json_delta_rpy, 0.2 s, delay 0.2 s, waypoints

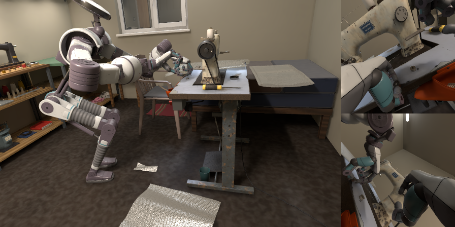R 700 -233 867, 86 -7 -51, 48 43 76, 13, tips 24 35 134, 26 82 135, 9 55 93. L 744 -64 762, 11 -10 -99, -94 31 -13, 7, tips 24 -39 133, 26 -77 135, 9 -55 79. Base. Camera 522 -1602 1132, 6 92 -39, 99 -10 -8

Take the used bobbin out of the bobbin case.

{"right": {"position": {"x": -0.7, "y": -0.8, "z": 0.9}, "thumb": {"thumb_x": 0.1, "thumb_y": 0.5, "thumb_z": 0.0}, "index": {"index_x": 0.2, "index_y": -0.6, "index_z": -0.2}, "middle": {"middle_x": 0.0, "middle_y": 0.0, "middle_z": 0.1}}, "left": {"position": {"x": -2.0, "y": 0.2, "z": 2.0}, "grip": 0.00, "thumb": {"thumb_x": 0.9, "thumb_y": -7.6, "thumb_z": -3.8}, "index": {"index_x": 1.0, "index_y": 8.0, "index_z": -3.1}, "middle": {"middle_x": 0.0, "middle_y": 0.0, "middle_z": -0.1}}, "base": {"forward": 0.4, "left": -0.1, "turn_left": 0.0}}
